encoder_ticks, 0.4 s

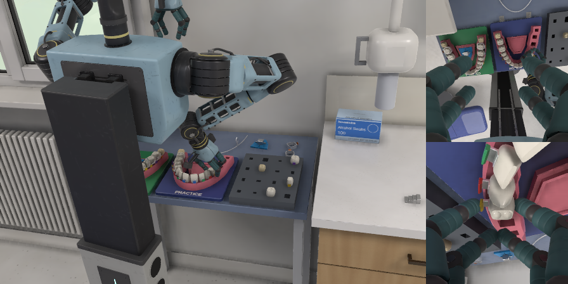R joints 75 24 -130 124 -148 82 -129, 308 -111 62, 38 -14 -91, 34 94 0, 31, tips 18 -23 131, 19 24 131, -19 7 129, -19 -7 129. L joints 116 25 -86 91 -66 104 -20, 432 62 480, 0 0 -100, 0 -100 0, 50, tips 19 33 131, 19 -33 131, -19 -33 131, -19 33 131. Torso joints 854. Base. Camera -851 -679 913, 78 38 -50, 40 -91 -8
2900,2319,568,3460,360,2975,577,31,18,-23,131,19,24,131,-19,7,129,-19,-7,129,3363,2334,1073,3084,1298,3233,1820,50,19,33,131,19,-33,131,-19,-33,131,-19,33,131,854,0,0,2048

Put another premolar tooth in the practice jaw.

2940,2354,586,3518,396,3001,580,68,18,-41,131,19,40,131,-19,36,131,-19,-36,131,3364,2334,1073,3084,1298,3233,1820,50,19,33,131,19,-33,131,-19,-33,131,-19,33,131,854,0,0,2048
